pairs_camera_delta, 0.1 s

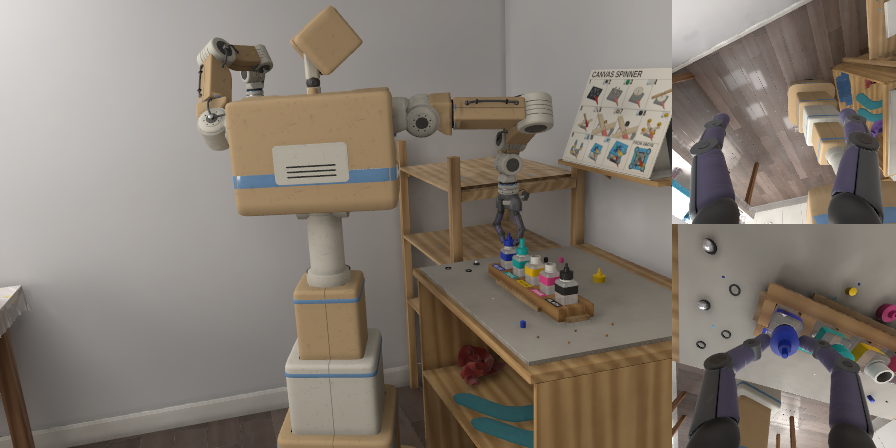R 528 49 1877, 8 97 24, 52 16 -84, 31, tips 0 -23 146, 0 24 147. L -264 -284 2142, 8 97 24, 99 -4 -15, 126, tips 0 75 146, 0 -74 147. Base. Camera 679, -8 -97 -24

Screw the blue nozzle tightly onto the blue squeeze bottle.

R: position x=+0 y=+0 z=+0 rotation rx=+0.2 ry=+2.5 rz=+0.7 grip=-16 thumb thumb_x=+0 thumb_y=+8 thumb_z=-3 index index_x=+0 index_y=-14 index_z=-5 | L: position x=+0 y=+0 z=+0 | base forward=+0 left=+0 turn_left=+0.0
